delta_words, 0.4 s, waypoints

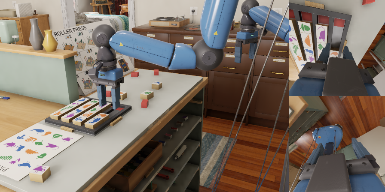R 454 350 1316, 0 100 0, 81 0 59, 94. L -128 383 902, 0 100 0, 87 0 -50, 45. Base. Camera 456, -1 37 93, 100 3 0

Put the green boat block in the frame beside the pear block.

R right 0 tipaway 0 L right 83 away 120 cw 4 B500500500
